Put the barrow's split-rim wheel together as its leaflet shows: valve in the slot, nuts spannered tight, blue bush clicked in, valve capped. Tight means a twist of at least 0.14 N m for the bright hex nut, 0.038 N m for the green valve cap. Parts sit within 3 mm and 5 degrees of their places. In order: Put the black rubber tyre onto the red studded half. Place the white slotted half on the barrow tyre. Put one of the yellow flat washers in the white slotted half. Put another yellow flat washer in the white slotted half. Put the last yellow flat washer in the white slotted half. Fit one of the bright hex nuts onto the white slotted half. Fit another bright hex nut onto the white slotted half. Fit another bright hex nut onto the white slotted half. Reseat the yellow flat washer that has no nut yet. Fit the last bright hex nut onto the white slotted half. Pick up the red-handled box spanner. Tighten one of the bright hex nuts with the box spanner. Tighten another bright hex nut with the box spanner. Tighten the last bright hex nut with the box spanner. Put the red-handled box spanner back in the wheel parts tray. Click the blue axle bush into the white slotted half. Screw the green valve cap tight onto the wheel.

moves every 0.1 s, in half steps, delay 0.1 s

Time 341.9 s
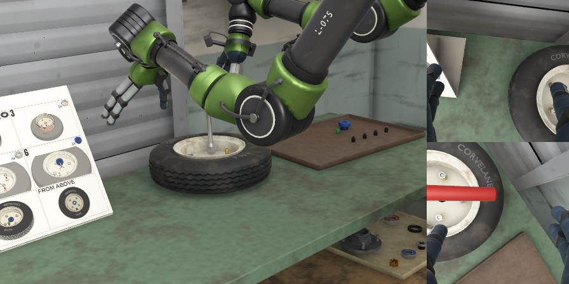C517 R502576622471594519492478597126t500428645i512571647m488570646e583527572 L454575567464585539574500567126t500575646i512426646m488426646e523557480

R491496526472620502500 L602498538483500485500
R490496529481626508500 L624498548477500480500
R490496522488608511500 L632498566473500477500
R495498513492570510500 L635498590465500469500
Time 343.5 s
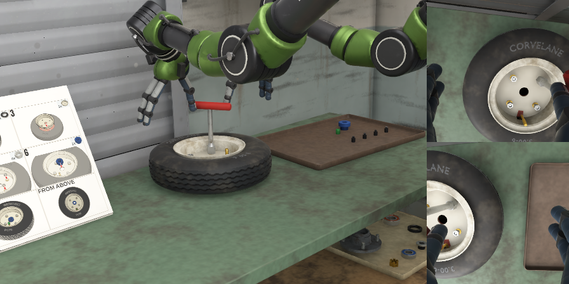C517 R517583619486598516575500566125t500428645i512571647m488570646e599549564 L469583595487598515574500567126t500575646i512426646m488426646e516535506

R479458537 L526458458
R445450569 L559452429
R407458556 L596460439
R382474514 L623478481
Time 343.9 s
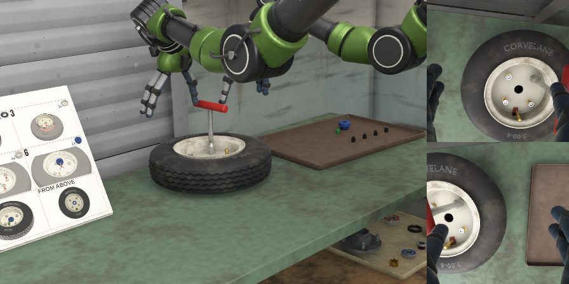C517 R513578621486598516575500566125t500429646i512571647m488570646e596545566 L472578593486598516574500567126t500575646i512426646m488426646e519538504

R394504481 L613506511
R429540474 L575542519
R482554500 L523552493
R529542539 L476542454
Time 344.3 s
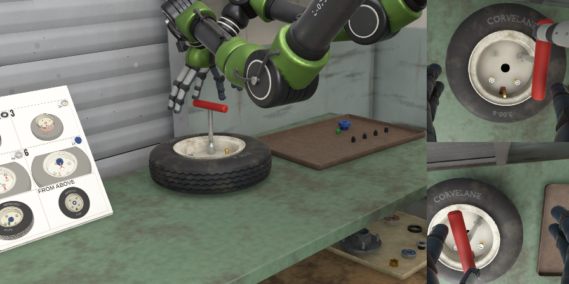C517 R497577623487598515575499567125t500429646i512571647m488570646e584531570 L489577592486598516574500567126t500575646i512426646m488426646e528547501

R566520554 L437520442
R593506542 L411506453
R601500503t500500499 L404500489
R597500464 L408498531
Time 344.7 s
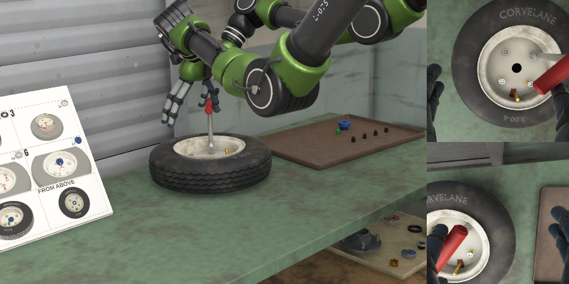C517 R504583629486598516575500567125t500429646i512571647m488570646e588533573 L482583586486598516574500567126t500575646i512426646m488426646e526550497

R573498430 L432498567
R539500404t500499500 L466496591
R514490421 L492488571
R503474473 L504470520500500502500
